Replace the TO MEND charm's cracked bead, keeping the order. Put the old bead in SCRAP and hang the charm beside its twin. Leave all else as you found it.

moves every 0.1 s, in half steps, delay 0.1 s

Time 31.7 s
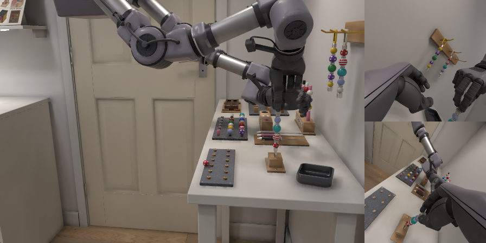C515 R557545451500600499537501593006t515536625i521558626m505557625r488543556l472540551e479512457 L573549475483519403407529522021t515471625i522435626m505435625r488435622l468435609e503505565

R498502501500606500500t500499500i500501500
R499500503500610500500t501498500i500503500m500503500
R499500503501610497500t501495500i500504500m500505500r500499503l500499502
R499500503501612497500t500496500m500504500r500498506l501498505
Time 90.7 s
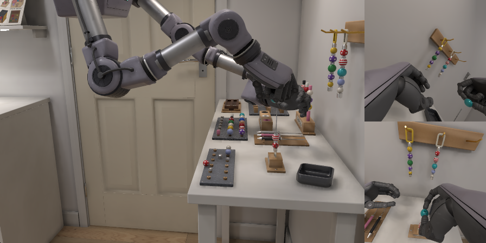C515 R552541451513590542591506459005t515532608i522561609m505543568r488541561l473539555e450528461 L574549475483519403407530522021t515471625i522435626m505435625r488435622l468435609e503505565

R406542514
R419568512
R429582511
R431582511
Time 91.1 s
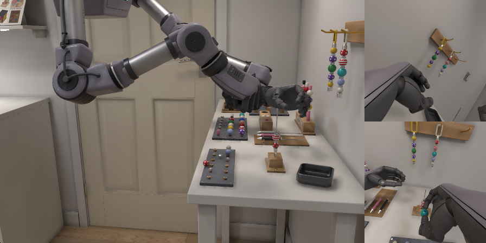C515 R534553455513590542591506459005t515532608i522561609m505543568r488541561l473539555e427530460 L573549475483519403407529522021t515471625i522435626m505435625r488435622l468435609e503505565

R431582511
R436576511
R448570509
R461562507
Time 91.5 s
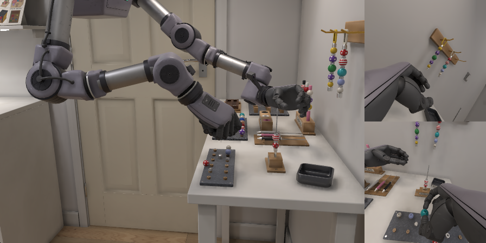C515 R520569457512590542591507459005t515532608i522561609m505543568r488541561l473539555e412530464 L573550475483519403407529522021t515471625i522435626m505435625r488435622l468435609e503505565

R479550504
R494538501
R500520500
hold
